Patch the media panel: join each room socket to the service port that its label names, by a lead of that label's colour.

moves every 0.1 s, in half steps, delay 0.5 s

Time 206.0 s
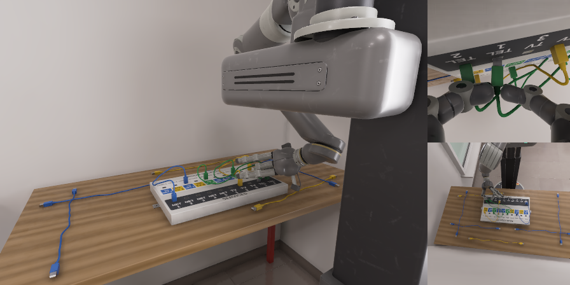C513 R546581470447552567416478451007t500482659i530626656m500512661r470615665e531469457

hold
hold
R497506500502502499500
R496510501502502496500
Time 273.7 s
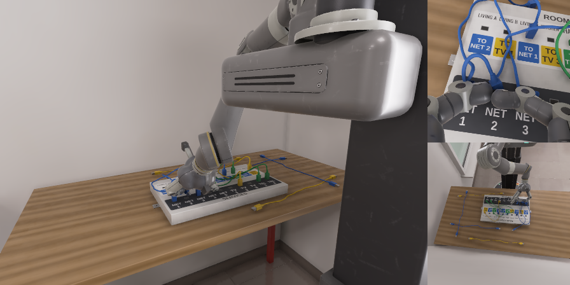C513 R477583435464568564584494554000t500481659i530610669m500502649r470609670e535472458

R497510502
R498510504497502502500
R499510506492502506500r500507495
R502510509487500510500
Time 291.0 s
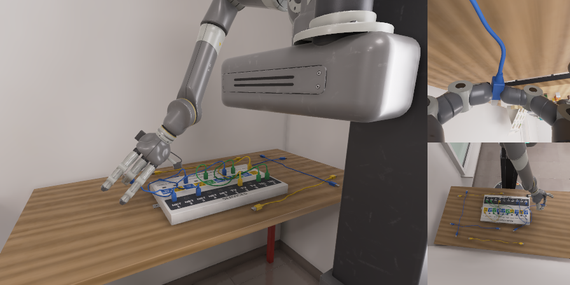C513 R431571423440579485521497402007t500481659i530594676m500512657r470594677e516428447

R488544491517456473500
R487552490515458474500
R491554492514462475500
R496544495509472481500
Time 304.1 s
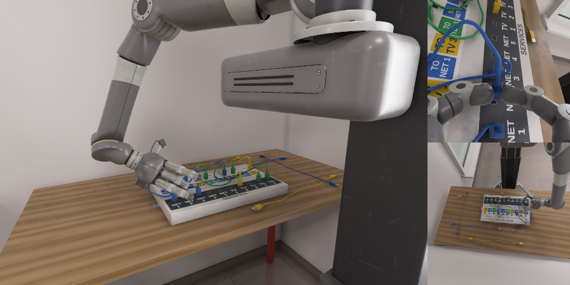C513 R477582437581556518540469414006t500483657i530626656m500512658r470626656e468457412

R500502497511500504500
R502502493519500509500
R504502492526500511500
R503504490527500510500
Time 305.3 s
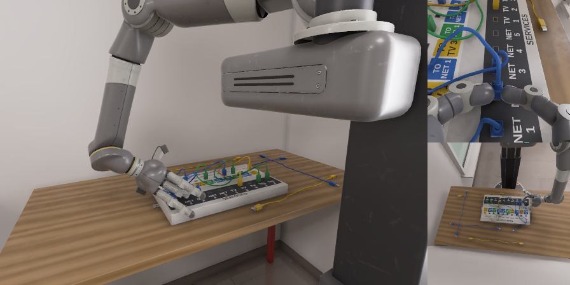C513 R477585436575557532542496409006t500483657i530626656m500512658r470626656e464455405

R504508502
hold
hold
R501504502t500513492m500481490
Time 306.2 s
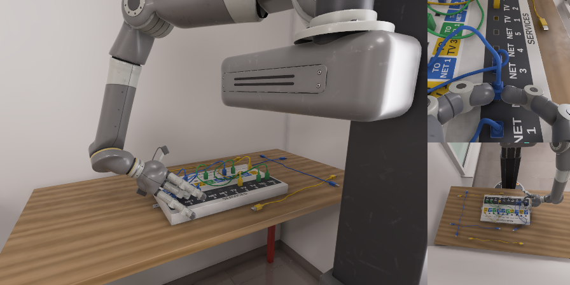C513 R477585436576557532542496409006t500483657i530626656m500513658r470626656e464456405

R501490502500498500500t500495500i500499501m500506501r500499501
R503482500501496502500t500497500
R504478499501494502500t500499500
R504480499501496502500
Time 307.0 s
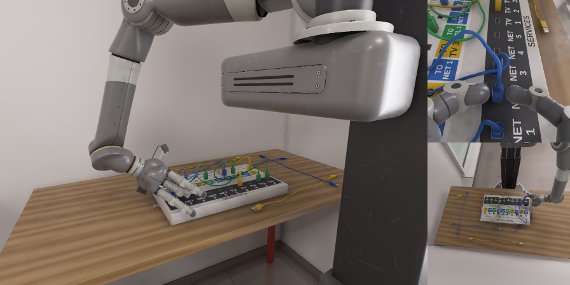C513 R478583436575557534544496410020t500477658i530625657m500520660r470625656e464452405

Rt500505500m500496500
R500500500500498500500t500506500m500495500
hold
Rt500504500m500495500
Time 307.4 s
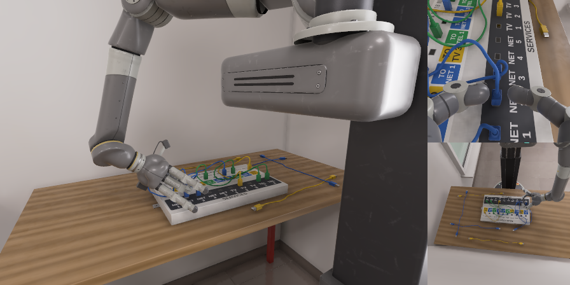C513 R478581436574558535545497411021t500477658i530625657m500521660r470625656e465450405

Rt500503500m500496500
Rt500503500
Rt500503498i500499501m500494497r500497502
Rt500502500i500499500m500499500r500499500
Rt500502499i500499501m500495498r500498502
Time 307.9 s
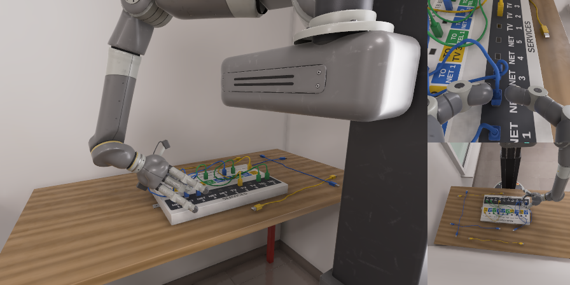C513 R478581436573558536546497411011t500482658i530625657m500516660r470625656e464450404

Rt500500501i500501499m500502502r500502499
Ri500504496
Ri500503497
hold
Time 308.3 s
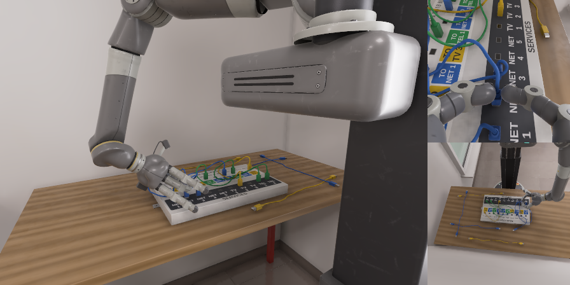C513 R478581436573558536546497411003t500485657i530625657m500511659r470623658e464450404

R500506500i500503497
R502512499
R503518500
R506522501
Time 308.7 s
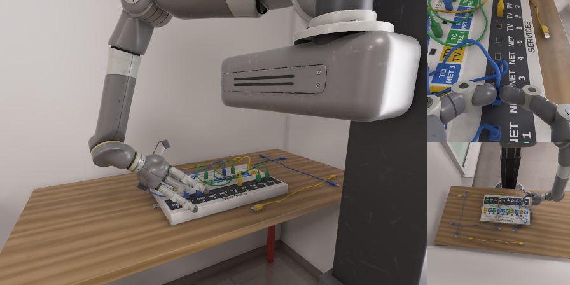C513 R478581436574558536546497411004t500485658i530622659m500512660r470625657e464450404

R507524500
R507524500
Rt500498502i500502498m500499500
Rt500500501i500501499m500495498r500499501
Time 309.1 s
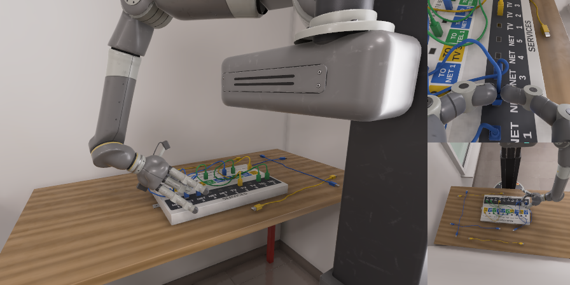C513 R478582436573557536546497411004t500486657i530622659m500512660r470624657e464451404

Rt500503500i500498502m500490496r500495504
Rt500507498i500495504m500485493r500492507
Rt500508498i500495504m500483492r500492507
R502512499t500504500i500498501m500489495r500497502
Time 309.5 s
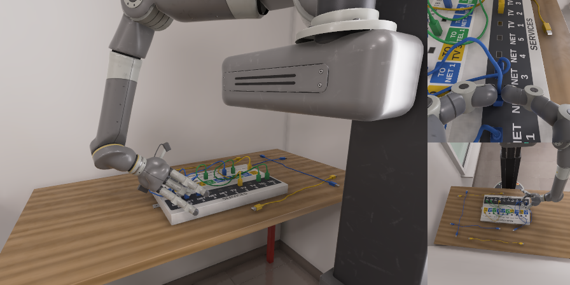C513 R478583437573558536546498411004t500486655i530622660m500513659r470624657e464452405

R500504500t500496502i500505496m500501499r500504497
R500502500t500491503i500506495m500509501r500508493
R500498500t500489504m500511502r500508493
R494484499500500500500t500489504i500506495
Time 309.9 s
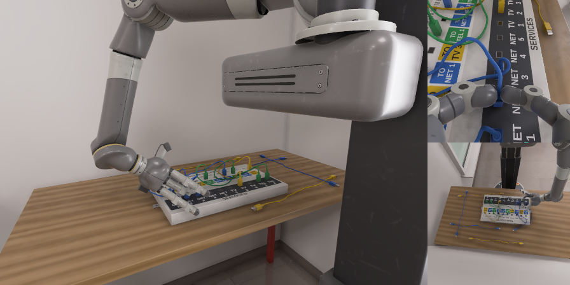C513 R478583437573558536546498411003t500486654i530614666m500512658r470617664e464452405

R487466500504502505500t500494502i500506494m500504501r500502498e505470504
R473446500513516518500t500498500
R463436507521532529500t500501500
R460444517526542535500t500501500i500505496
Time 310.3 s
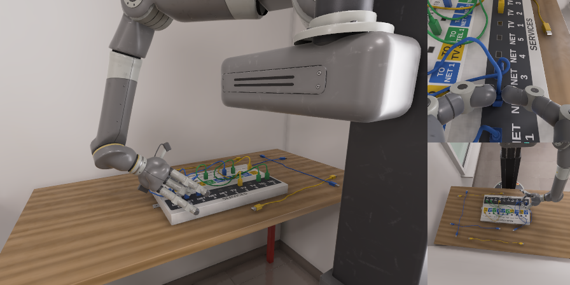C513 R478582437573558536546497411018t500479657i530619662m500520660r470623658e464451405

R463460525527546537500i500505496
R467470529526548535500
R469476533526548535500
R473482537528548534500
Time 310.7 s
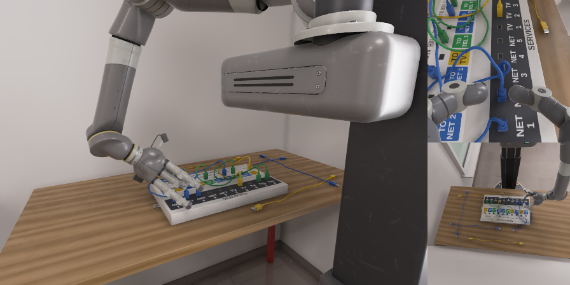C513 R473572437570564533535510407023t500475658i530620661m500522660r470624657e467440406

R474486539528548534500
R477490542528548534500
R479492545528548534500
R483494547528548531500
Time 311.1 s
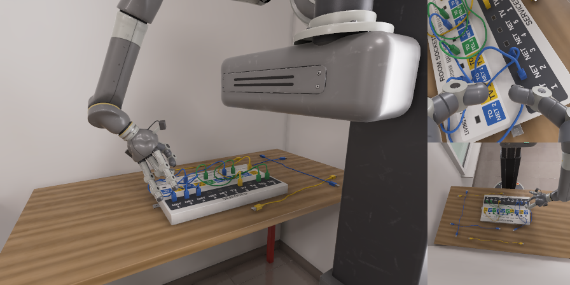C513 R464565444559577523488537408022t500476658i530625657m500522660r470625657e473429411

R484496549528548531500
R486498552528548531500
R488500551528546531500
R491502552530544530500
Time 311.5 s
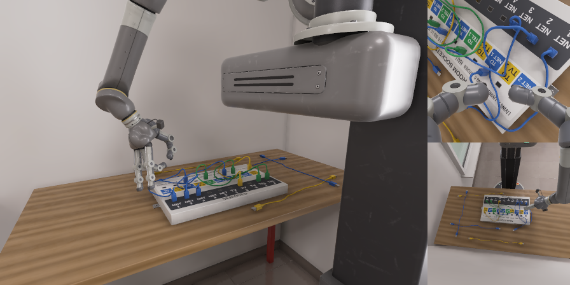C513 R459563453547586521446547430022t500476658i530625657m500522660r470625657e478424415

R492506550529542529500
R495508551527540527500
R498510551526538525500
R500514550528536524500
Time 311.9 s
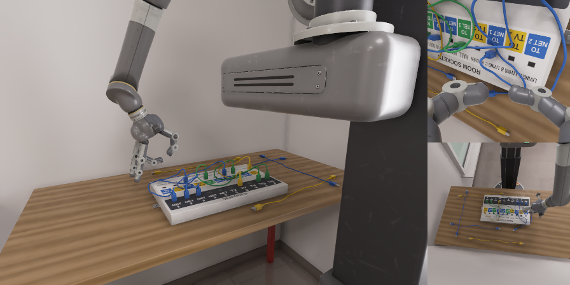C513 R455563465535590526416542465022t500476658i530625657m500522660r470625657e481421416

R503518548528534524500
R503524545527532523500
R506528545525530524500
R509538543524526522500
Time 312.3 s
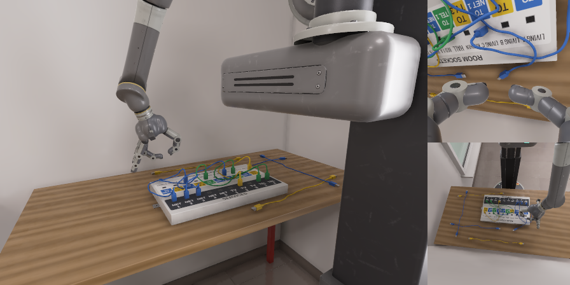C513 R454565477526590535404528501022t500476658i530625657m500522660r470625657e480422415

R510546540523524521500
R508558531520520517500
R508564521516516515500
R506556511510510510500
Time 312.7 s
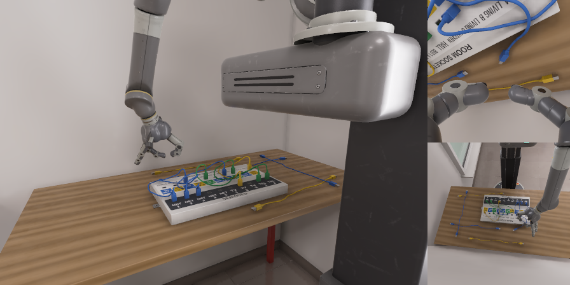C513 R455570487521586546405507529022t500476658i530625657m500522660r470625657e474427411

R504538505505504506500
R503520500
hold
hold
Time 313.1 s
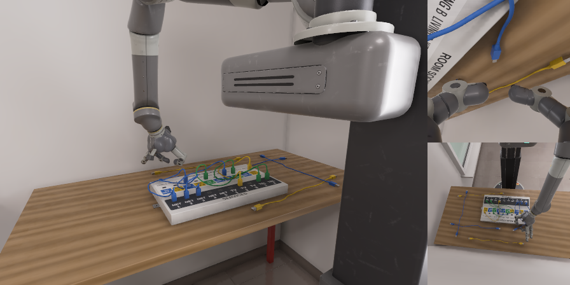C513 R457583493518582554410491543022t500476658i530625657m500522660r470625657e467442406

hold
R500482500500500500500t500505500m500495500
R500462503498504501500e514460512
R500436513496520505500m500495500e537436543
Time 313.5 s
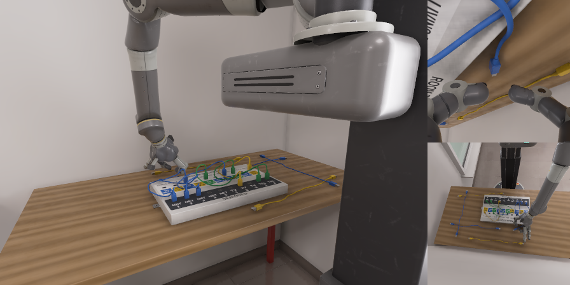C513 R457586494517582555411489544022t500476658i530625657m500522660r470625657e465447405

R505422524492538509500t500504500m500495500e556430566
R504430529488552511500t500503500m500495500e558450569
R507452527487560512500t500503500m500495500e549482563
R507472520490562513500t500504500m500495500
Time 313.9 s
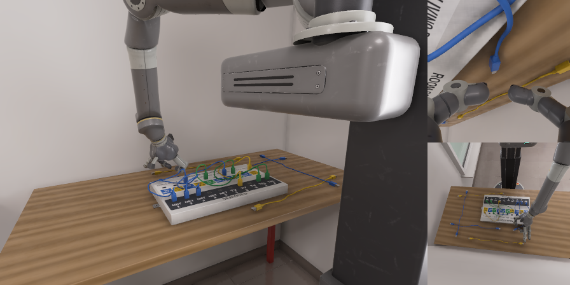C513 R457582494517582555411488545017t500479658i530625657m500519660r470625657e466443405

R510486513491564512500t500504500m500495500
R512494506491564512500t500504500m500495500
R513500500494562512500t500505500
R514508495497562510500
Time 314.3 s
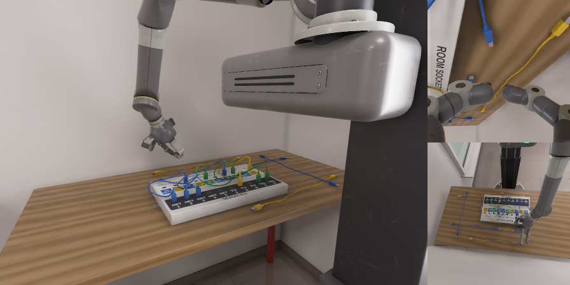C513 R458567499529588538439486578006t500483658i530625657m500513660r470625657e477433418

R512516489496562508500t500502499
R513528483496564508500t500502498i500498502m500496498r500497503
R514540482498562507500i500495504m500495498r500494505
R513554483498556504500i500494505r500493506
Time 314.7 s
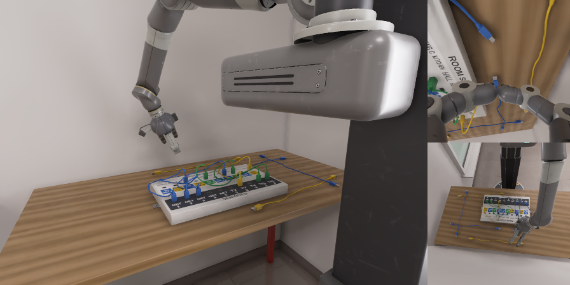C513 R461567500534592520477487597000t500487659i530625657m500508660r470625657e482438426

R508564484498546504500i500495504m500496498r500492506
R504556489500528503500i500493505r500492506
R502536496500514503500i500493505r500493505
R502516499i500494504
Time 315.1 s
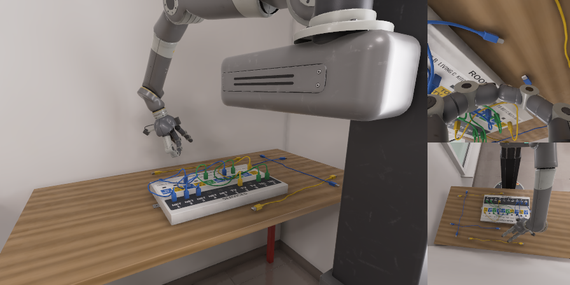C513 R464574496534594500531489594000t500488658i530622660m500507660r470621660e484447431

Ri500496503
Rt500501499m500497498
hold
R500502500i500499501
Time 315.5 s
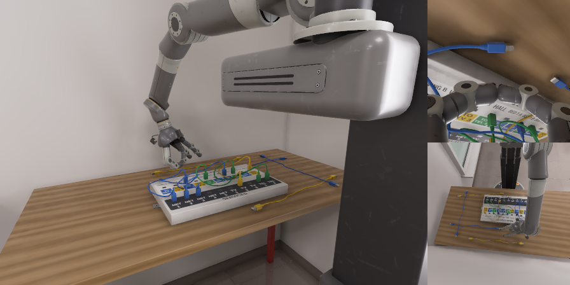C513 R464584494531595492549491587000t500488658i530614665m500507660r470612667e485457434

R500518500
R502536499t500501499m500498499
R502544499
R500542500
R500534500
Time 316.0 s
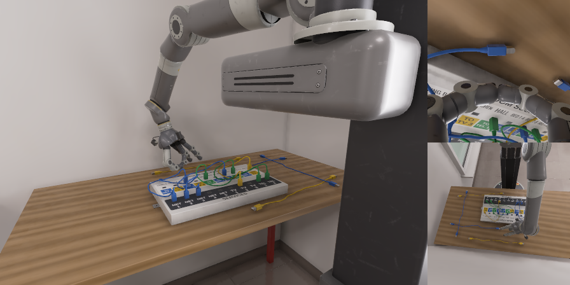C513 R465584494531595492549491587000t500487658i530611667m500507660r470611667e486458434

R502528496
R504526495
R504524495
R496518498t500499500
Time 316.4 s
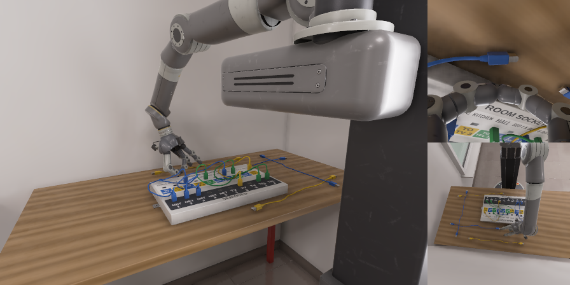C513 R465592494531595492549491587000t500487658i530611668m500507660r470611667e486466435

R488512504m500498499
R480508510503498498500t500500499m500497498r500499501
R475504513i500496502r500495503
R475502516i500497502m500499498r500496502
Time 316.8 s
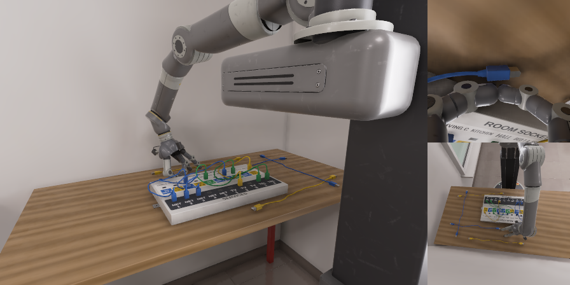C513 R464596495531595492550492586000t500488657i530611668m500507660r470611667e487472435

R478500514m500499499r500499501
Rr500502499
R496502501t500504498i500499500m500494497r500503498
Rt500510495i500498501m500484490r500501499e506506501
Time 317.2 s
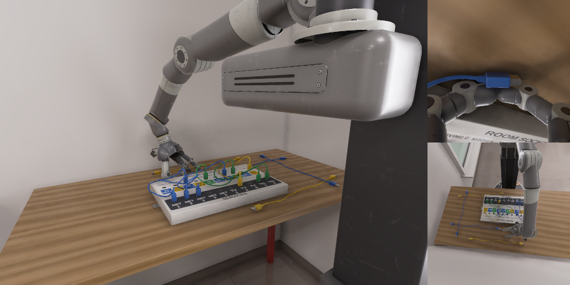C513 R461598496532594492550490586000t500487657i530613667m500507660r470611668e488481434

Rt500516490i500495503m500475482r500497502
Rt500516490i500492505m500475482r500492505
Ri500492505r500492505
R502500499i500492505r500493504
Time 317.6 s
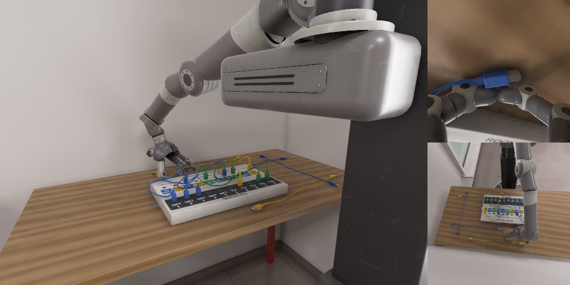C513 R457598498532594493549489586000t500487657i530612667m500507659r470609669e492493433

Rt500516490i500492505m500475482r500495503e497492500
R502500496i500492505r500495502e488474504
Ri500492505e486470505
Ri500492505r500497501e488474507
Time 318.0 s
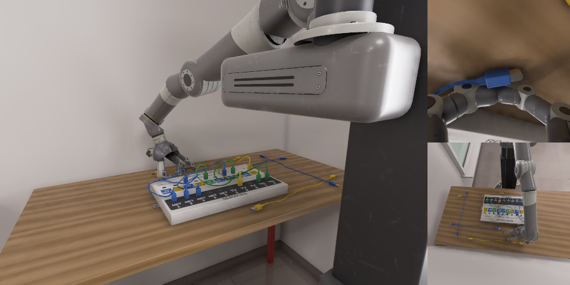C513 R457598498532595493549489586000t500489656i530611668m500505658r470604672e492493433

Rr500497501e489478506
Re491484504
Re492488503
Re494492502
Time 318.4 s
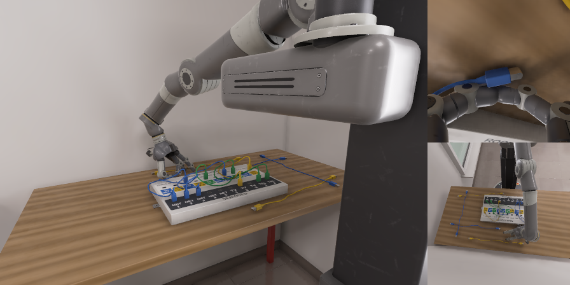C513 R457598499532594494549489586000t500489656i530609669m500505658r470598675e490489434

Ri500492505e497498502
Re498502501
Ri500492505e498504501
Re498504501
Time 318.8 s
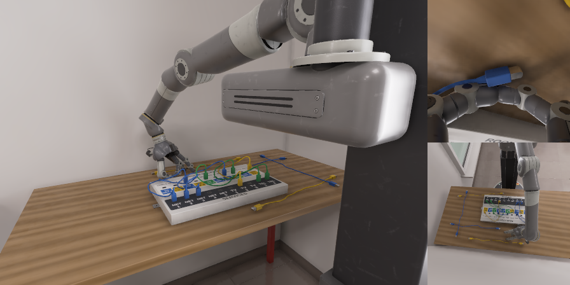C513 R457598498532595494549489586000t500489656i530609669m500505658r470595676e487484434

Ri500493504e498508501
Ri500493504
Re502510503
R502504499i500493504
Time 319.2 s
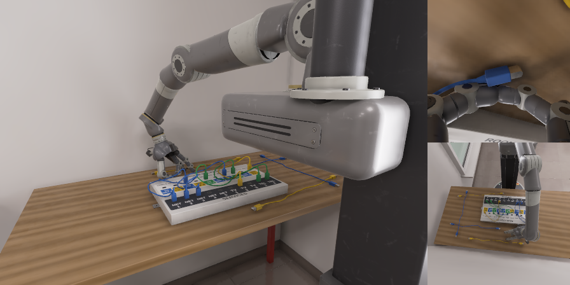C513 R457598498532595494549489587000t500489656i530608670m500505658r470595676e485482434

Ri500493504
Re505508504
hold
hold
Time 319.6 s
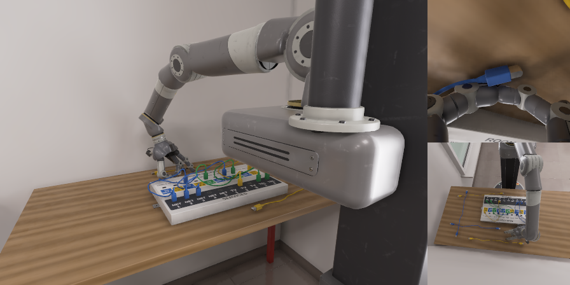C513 R457598498532595494549489586000t500489656i530607670m500505658r470595676e485482434

Ri500493504
hold
R496504501
R486506508
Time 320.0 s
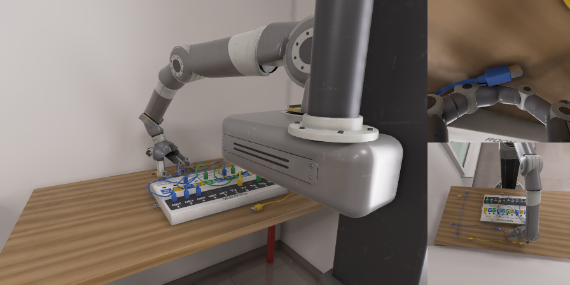C513 R457598499532595494549489586000t500489656i530607671m500505658r470595676e485483433

R478506514
R478504514
R479504515
R480506513
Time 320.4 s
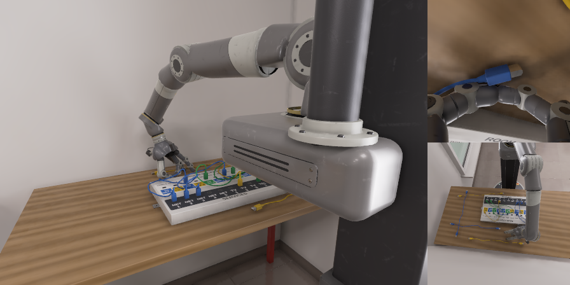C513 R457598499532595494549489586000t500489656i530606671m500505658r470595676e485484434

R486502505i500494503e524582502
R496494498e510512503
R504492495e495470504
R504494495i500494503e496476501
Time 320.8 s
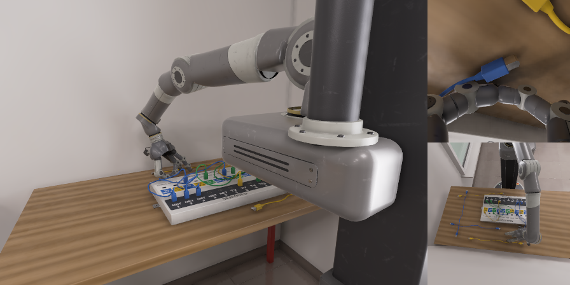C513 R452597502532594494550489586000t500489656i530605671m500505658r470595676e486496434

Ri500494503e500494500
hold
Rt500514491i500493503m500477483r500497502
R500494500t500511492i500495502m500481486r500498501
